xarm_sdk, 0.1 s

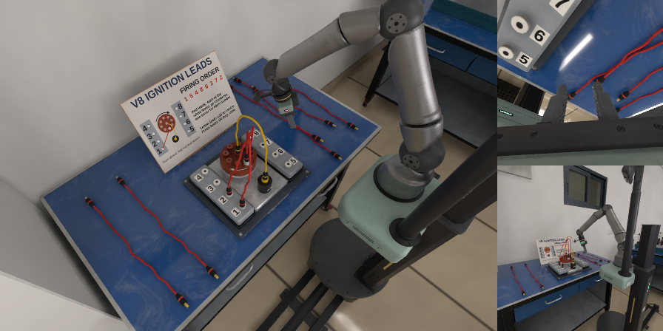R 447 85 957, -28 -21 -94, 73 -68 -6, 34. Base. Camera 12 725 1768, 41 -39 -82, -69 -72 0
arm.set_servo_cartesian([446.8, 85.2, 957.2, -176.1, 20.0, 48.6])
arm.set_gripper_position(266)
base.move(0.0, 0.0, 0.0)

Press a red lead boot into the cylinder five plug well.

arm.set_servo_cartesian([440.2, 64.4, 948.2, -176.4, 25.5, 41.0])
arm.set_gripper_position(312)
base.move(0.0, 0.2, 0.0)
